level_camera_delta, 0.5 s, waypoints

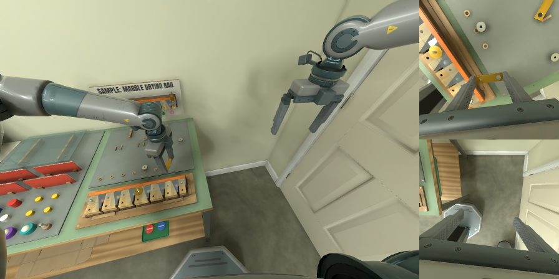R 290 320 360, 0 100 0, 100 0 7, 128. L -186 521 361, 0 100 1, 16 -1 99, 70. Base. Camera 597, 0 72 70, 100 0 0

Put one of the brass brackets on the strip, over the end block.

R501500500500500500500 L563507446500457500490 B500500500
